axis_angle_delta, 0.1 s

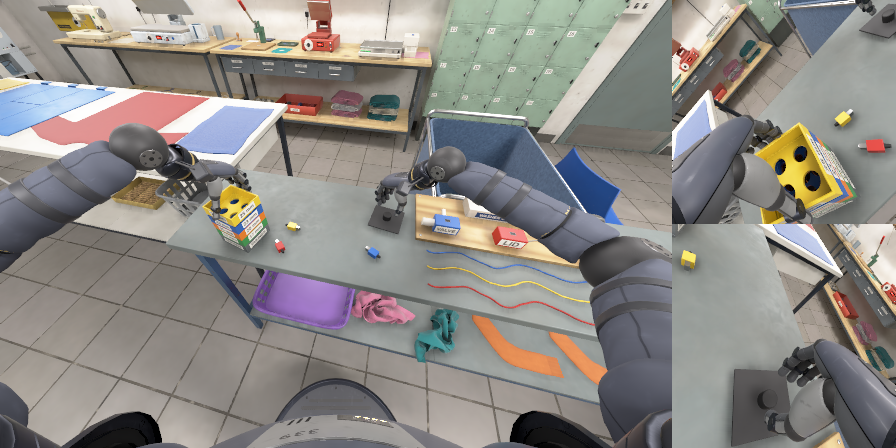R 607 -157 921, 0 0 -100, 80 60 0, 46, tips 15 17 124, 21 77 125, 4 77 125, -12 78 122, -28 80 109. L 547 261 999, -1 3 -100, -89 45 2, 93, tips 15 9 124, 21 -99 125, 4 -100 125, -12 -100 122, -28 -95 107. Camera 128 0 1386, 66 0 -75, 0 -100 0

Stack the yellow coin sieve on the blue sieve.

right position: 0.0 0.0 0.0; gripper: 4.6; thumb: 0.0 0.0 0.0; index: 0.0 0.0 0.0; middle: 0.0 0.0 0.0; ring: 0.0 0.1 0.0; little: 0.0 0.0 0.0
left position: 0.0 0.0 -0.4; gripper: 7.9; thumb: 0.0 -2.0 0.4; index: -0.1 1.5 0.2; middle: 0.0 0.3 0.0; ring: 0.0 0.4 0.1
